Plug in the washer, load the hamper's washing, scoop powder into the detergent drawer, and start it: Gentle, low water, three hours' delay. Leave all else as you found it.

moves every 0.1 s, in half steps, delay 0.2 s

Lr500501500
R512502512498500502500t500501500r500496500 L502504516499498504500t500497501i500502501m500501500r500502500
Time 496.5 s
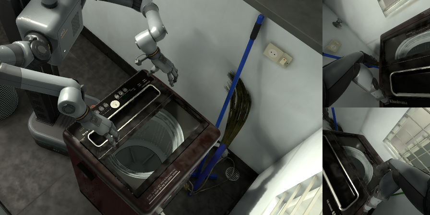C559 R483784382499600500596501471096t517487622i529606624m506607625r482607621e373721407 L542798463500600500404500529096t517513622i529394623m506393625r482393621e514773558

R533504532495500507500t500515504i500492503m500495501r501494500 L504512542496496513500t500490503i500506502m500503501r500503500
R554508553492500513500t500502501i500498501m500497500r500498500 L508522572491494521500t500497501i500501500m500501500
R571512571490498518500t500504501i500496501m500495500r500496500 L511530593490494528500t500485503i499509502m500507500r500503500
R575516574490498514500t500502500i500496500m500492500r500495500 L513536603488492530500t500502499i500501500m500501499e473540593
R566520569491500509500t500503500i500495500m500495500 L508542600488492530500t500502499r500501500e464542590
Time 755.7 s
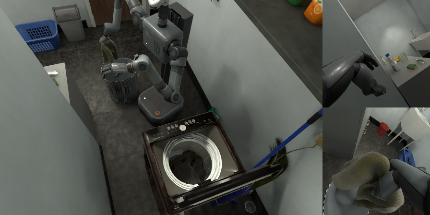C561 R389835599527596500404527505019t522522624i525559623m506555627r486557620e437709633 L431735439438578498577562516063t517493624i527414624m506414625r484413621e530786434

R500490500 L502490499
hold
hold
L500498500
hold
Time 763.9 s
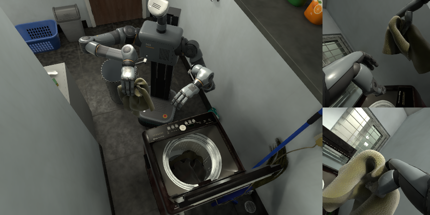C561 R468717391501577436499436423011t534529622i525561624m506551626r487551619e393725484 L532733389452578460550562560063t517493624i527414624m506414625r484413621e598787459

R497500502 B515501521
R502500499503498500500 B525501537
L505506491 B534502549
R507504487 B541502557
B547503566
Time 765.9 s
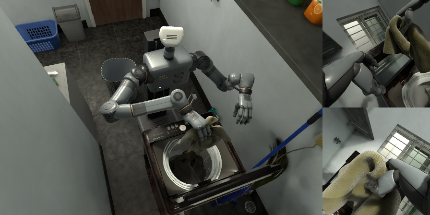C561 R557717332536577448542436435009t536528622i525559623m506548625r487551618e443725368 L611733366483578440508562578063t517493624i527414624m506414625r484413621e627787461

hold
hold
hold
hold
B500500500
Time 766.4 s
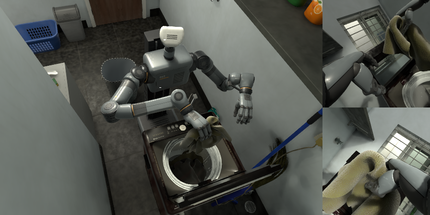C561 R558717332536577448542437435009t536528622i525559623m506548625r487551618e443725368 L612733366483578440508562578063t517493624i527414624m506414625r484413621e627787461

hold
hold
hold
hold
hold
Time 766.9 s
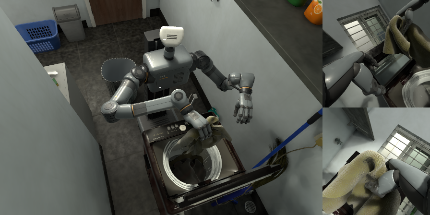C561 R558717332536577448542437435009t536528622i525559623m506548625r487551618e443725368 L612733366484578440508562578063t517493624i527414624m506414625r484413621e627787461

hold
hold
hold
hold
hold
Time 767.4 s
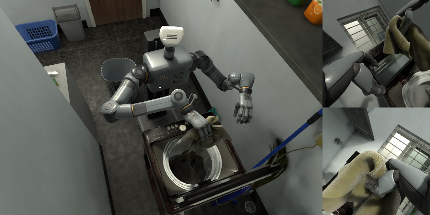C561 R558717332536577448542437435009t536528622i525559623m506548625r487551618e443725368 L612733366483578440508562578063t517493624i527414624m506414625r484413621e627787461

hold
hold
hold
hold
hold
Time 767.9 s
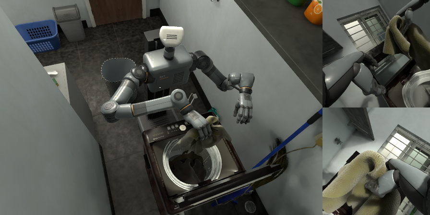C561 R558717332536577448542437435009t536528622i525559623m506548625r487551618e443725368 L612733366483578440508562578063t517493624i527414624m506414625r484413621e627787461

hold
hold
hold
hold
hold
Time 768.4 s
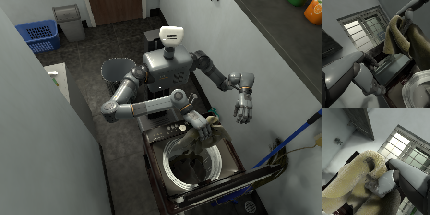C561 R558717332536577448542437435009t536528622i525559623m506548625r487551618e443725368 L612733366483578440508562578063t517493624i527414624m506414625r484413621e627787461

hold
hold
hold
hold
hold
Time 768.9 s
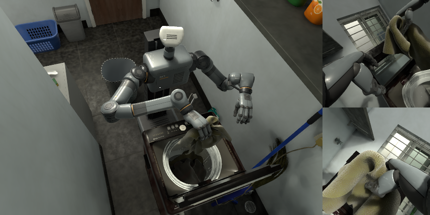C561 R558717332536577448542437435009t536528622i525559623m506548625r487551618e443725368 L612733366483578440508562578063t517493624i527414624m506414625r484413621e627787461

R502526499502498503500
R502554496508498507500
R505580493512498508500
R507596492513498510500e498530497
R505604493513496510500e500532500
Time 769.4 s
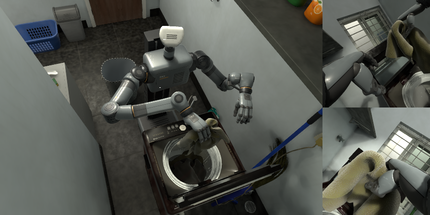C561 R558727332534581452545441433009t536528622i525559623m506548625r487551618e443728367 L612733366483578440508562578063t517493624i527414624m506414625r484413621e627787461

R503604495513496510500e500532497
R503604495516498510500e503534498 Le500500500
R505604496516498510500t489543479e506534498
R505606496515498509500e504538499
R503600495513498510500e503532500
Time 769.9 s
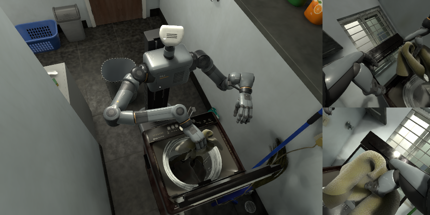C561 R559756331526589463550454426009t536528623i525559623m506548625r487551618e444738367 L612734366483578440508562578063t517493624i527414624m506414625r484413621e627787462

R500604497513498510500e510536500
R502602499515498509500e508536501
R502606499515498509500e511536501
R500604497513498510500e511534501
R502600499515498509500e514534502
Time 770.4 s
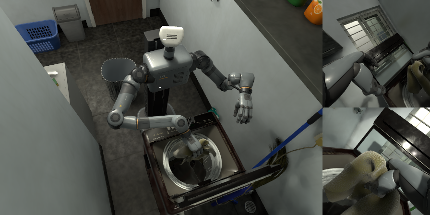C561 R560784330519594473554467422009t536527623i525559623m506548625r487551618e446748367 L612733366484578440508562578063t517493624i527414624m506414625r484413621e627787461

R500594500513498507500e512532503
R500580500511498507500e512528503
R498564501509498505500e512524503
R500534500e506508501
R498510501504500502500
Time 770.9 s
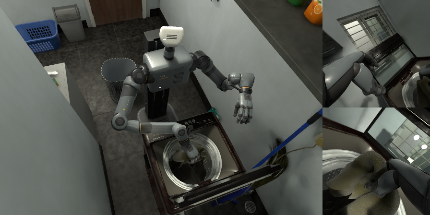C561 R559808330512598482556478420009t536527623i525559623m506548624r487551618e449757367 L612733366484578440508562578063t517493624i527414624m506414625r484413621e627787461

hold
hold
hold
hold
R500500500
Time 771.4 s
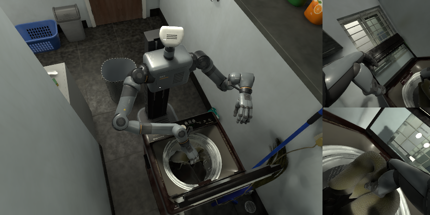C561 R559809330511598483556479420009t536527623i525559623m506548624r487551618e450756367 L612733366483578440508562578063t517493624i527414624m506414625r484413621e627787461

hold
hold
hold
hold
hold
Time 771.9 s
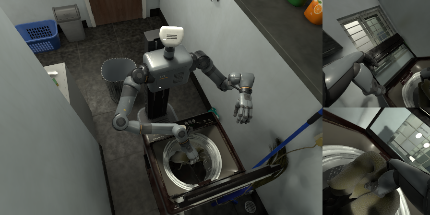C561 R559809330511598482556479420009t536527623i525559623m506548624r487551618e450757367 L612733366483578440508562578063t517493624i527414624m506414625r484413621e627787461

hold
hold
hold
hold
hold
hold
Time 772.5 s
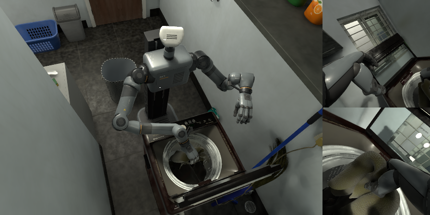C561 R559809330511598483556479420009t536527623i525559623m506548624r487551618e450757367 L612733366483578440508562578063t517493624i527414624m506414625r484413621e627787461

hold
hold
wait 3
R500500500502500499500t490542481i498481492m500489493r500501501
Rt488526492i500496498m500505499r499513503
Rt485495501i502519502m500524502r498527504
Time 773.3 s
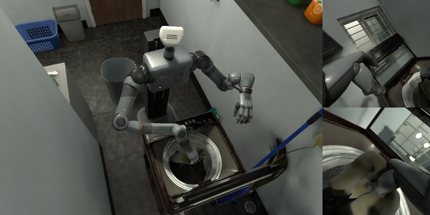C561 R559809330512598482556479420009t536527623i525559623m506548624r487551619e450757367 L612733366483578440508562578063t517493624i527414624m506414625r484413621e627787461

Rt484476501i503530501m500541500r497536501
Rt484471500i503527500m500533498r497528499
R500498500500500500500t488475497i502521498m500525496
Rt491485496i501507499m500508498r500505499
Rt498497499i500499500m500500501
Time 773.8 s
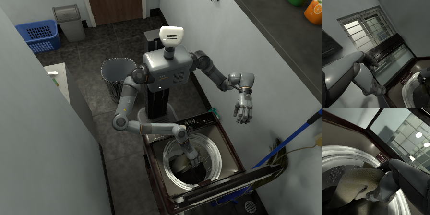C561 R559809330512598483556479420075t517501623i528593624m506592624r483591621e450757367 L612733366483578440508562578063t517493624i527414624m506414625r484413621e627787461

Rt502504501i500496501m500496501
Rt504506502i500497501
hold
Rt501502501i500499500
hold
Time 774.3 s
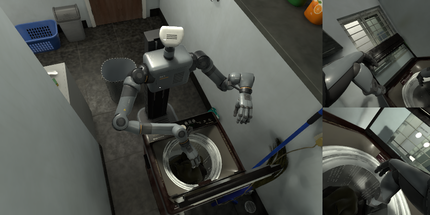C561 R559809330512598483556479420075t516501623i528592625m506591624r483592621e450757367 L612733366483578440508562578063t517493624i527414624m506414625r484413621e627787461

hold
hold
hold
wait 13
R500494500m500499500r500499500
R500470500r500497500
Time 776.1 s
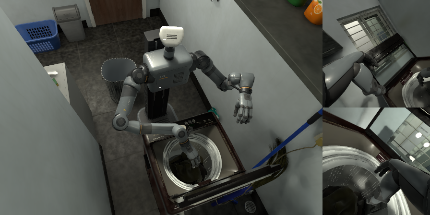C561 R559809330512598483556479420073t516502624i528591625m506591624r483592621e450757367 L612733366483578440508562578063t517493624i527414624m506414625r484413621e627787461

R500442500t501510500i500494500m500497500r501494500
R500422503t500501500i500498500r500497500
R498416501498498501500t500503500i500495500m500495500r500497500
R502446499495490509500t500507500i500495500m500497500
R503484495491482517500t501520499i499489500m500495500r500497500e511468491
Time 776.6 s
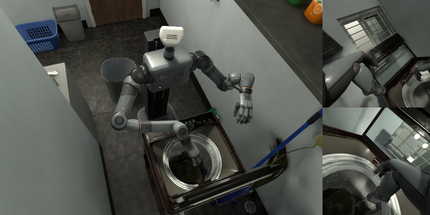C561 R559794330512598482556479420066t517505624i527588625m506588624r484587621e449750366 L612733366483578440508562578063t517493624i527414624m506414625r484413621e627787461

R507504492489478521500t500501500i500499500m500498500
R505506493487476523500t500503500i500497500m500496500r500498500
R503506495489474524500t499492500i500503500m500499500
R503504495486474524500t500497500i500501500m500499500r500498500
R503506495486474524500
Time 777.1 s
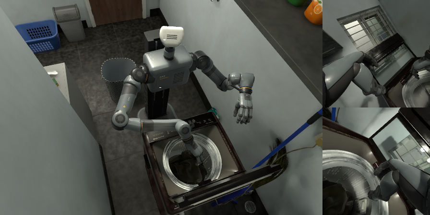C561 R560793328497596474575484435051t517514624i527581625m506583624r484584621e452743364 L612733366483578440508562578063t517493624i527414624m506414625r484413621e627787461

R505506493487476523500i500499500m500499500r500498500
R505506493489476524500i500499500
R506504495487474523500t500501500m500498500r500498500
R503506495487474523500t500506499i500497500
R502506493487476523500t500502500i500498500m500498500
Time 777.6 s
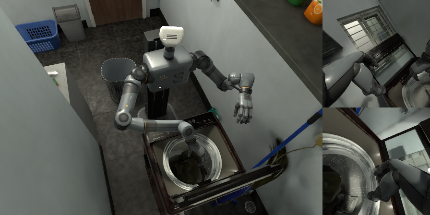C561 R561794326485590460590496456054t517512624i527582625m506582624r484582621e457739363 L612733366484578440508562578063t517493624i527414624m506414625r484413621e627787461

R503506495487476523500t500506500i500496500m500498500r500499500
R503506495487474523500t500499500i500499500m500500501r500498500
R502504493487474523500t500499500m500499500e518478496 Le500500500
R502506493489474524500t500499500m500498500r500498500
R503506495489476524500
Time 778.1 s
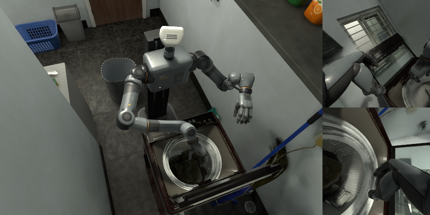C561 R561795324477581445597513478048t517515624i526578625m506580625r484579621e461735362 L612733366484578440508562578063t517493624i527414624m506414625r484413621e627787461

R503506495487476523500t500501500i500499500m500498500r500498500
R502506493487474523500t500505500i500497500
R502504493487474523500t500502500i500498500m500499500
R501506494487474523500t500507499i500496499m500497499r500499500
R502506493487474523500t500499500i500499500m500499500r500498500
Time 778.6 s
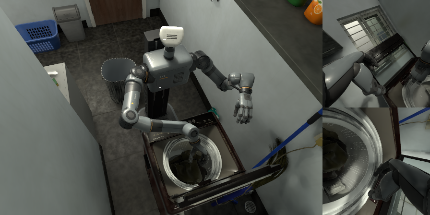C561 R562797322476568431595533499043t517518624i526577625m506577625r485577621e465731361 L612733366484578440508562578063t517493624i527414624m506414625r484413621e627787461

R502506493489476524500t500499500m500499500
R502506493489476524500t500499500m500501500r500498500
R502506493487474523500i500499500m500499500
R499506493487474523500t500501500i500498500m500498500r500498500
R499504493489476524500t500506499i500496499r500499500e517480502
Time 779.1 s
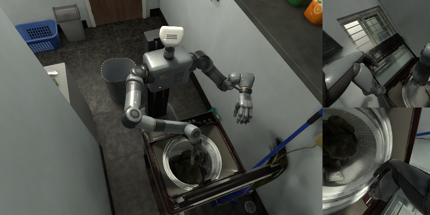C561 R563798319481553417582555517040t517519623i526575625m506576624r485575621e469728361 L612733366483578440508562578063t517493624i527414624m506414625r484413621e627787461

R499506493489476524500t500502500i500498500r500498500
R502504493487474523500t500505500i500497500m500499500r500499500
R501506492489474524500t501511498i499493499m500496499r500498500
R500504490489476524500t500501500i500499500m500499500r500499500
R501506492489476524500t500497500m500498500r500498500
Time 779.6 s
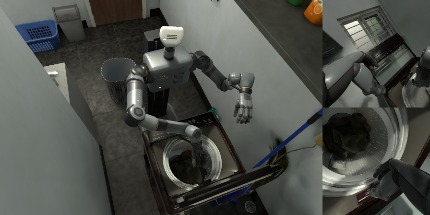C561 R563799317490542410564572526029t517526623i526570624m506573624r485573621e473725362 L612733366483578440508562578063t517493624i527414624m506414625r484413621e627787461

R501504492487474523500
R501504492487474523500i500500501m500498500
R501504492489474524500t500504500i500497500m500499500r500499500
R500506490489476524500t500500501i500498500m500499501r500499500
R500504490489476524500t500504500i500496499m500499500r500499500
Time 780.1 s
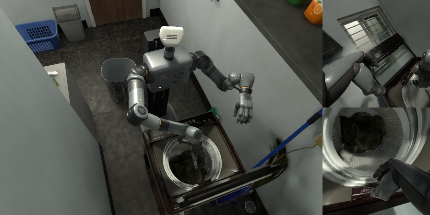C561 R564800314505531405539587530030t517524623i526570625m506570624r485571621e477722362 L612733366484578440508562578063t517493624i527414624m506414625r484413621e627787461

R500504490489476524500t501512497i499492498m500496499r500498500
R500502490489474524500t500502500i500499500m500499500
R501504492489474524500t499497501m500499501r500498500e514484504
R500504490490476523500m500500501
R502502486489478521500t500498501i500501500m500498500r500498500
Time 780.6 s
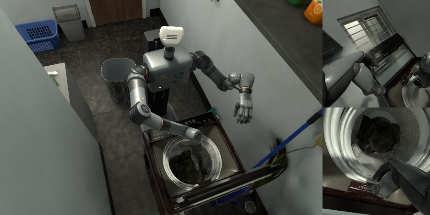C561 R565801311521523405511596526022t517529623i525566624m506568625r486568621e481719363 L612733366484578440508562578063t517493624i527414624m506414625r484413621e627787461

R507502474491480517500
R511502463493484513500
R508500471496492508500
hold
R500498500
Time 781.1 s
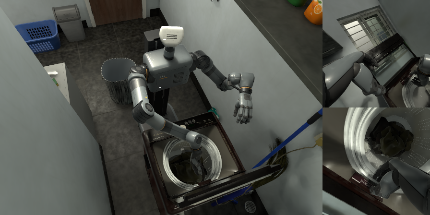C561 R567801304533521408493598520023t517527624i525567624m506567625r486566621e484719364 L612733366483578440508562578063t517493624i527414624m506414625r484413621e627787461

hold
hold
hold
R503510490
R507516479
R511514469
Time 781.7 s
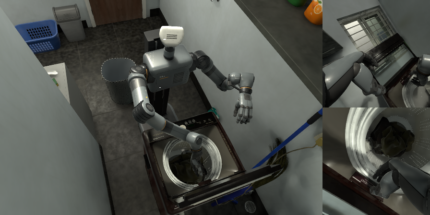C561 R567801304533521408493598520023t517527624i525567624m506567625r486566621e485719364 L612733366483578440508562578063t517493624i527414624m506414625r484413621e627787461

R514504463
R512498467
R510500477
R505500483
R503500488
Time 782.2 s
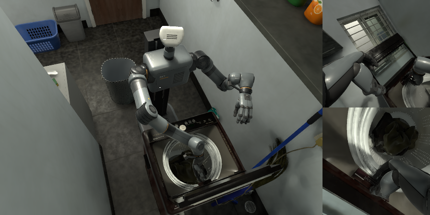C561 R570803296533521408493598520023t517527624i525567624m506567625r486566621e489723364 L612733366484578440508562578063t517493624i527414624m506414625r484413621e627787461

hold
hold
hold
Rt500506500i500496500m500495500r500496500
hold
Rt500506500i500496500m500495500r500496500
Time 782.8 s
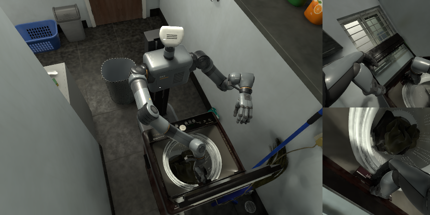C561 R571803294533521408493598520023t517527624i525567624m506566625r486566621e490724364 L612733366483578440508562578063t517493624i527414624m506414625r484413621e627787461

Rt500501500i500496501m500495500r500496500
Ri500496500m500495500r500496500
Ri499494500m500494500r500496500
Ri499494500m500494500r500496500
Ri499494500m500494500r500496500
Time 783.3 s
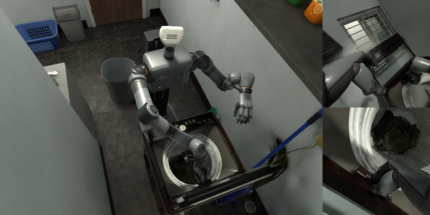C561 R571803294533521408493598520011t517531624i525559625m506557625r486559621e490724364 L612733366483578440508562578063t517493624i527414624m506414625r484413621e627787461

Rt500503499m500498499r500495500
Rt502521493i499490496m500496497r501493500
Rt505538482i499482490m500491494
Rt508548471i498476485m500487492r501492497
Rr501491496
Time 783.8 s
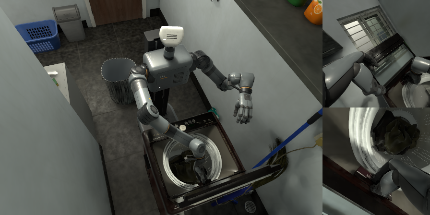C561 R571803294533521408493598520002t517534623i524552624m506552624r487553621e490724364 L612733366483578440508562578063t517493624i527414624m506414625r484413621e627787461

Ri498476486m500486492r501490495
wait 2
R497502510
R495502517
R489504531
R484504548
